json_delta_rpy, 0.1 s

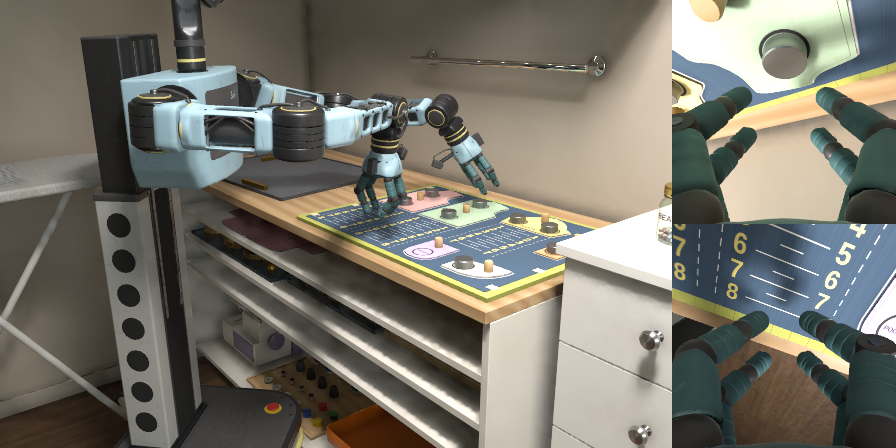R 448 35 87, -11 5 -99, 90 -42 -12, 22, tips 19 -19 131, 19 19 131, -19 19 131, -19 -19 131. L 687 318 77, 51 13 -85, -26 97 0, 47, tips 19 31 131, 19 -32 131, -19 -31 131, -19 31 131. Base. Camera 632 -1358 506, -19 93 -31, 98 19 -4

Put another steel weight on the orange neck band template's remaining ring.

{"right": {"grip": 0.20}}
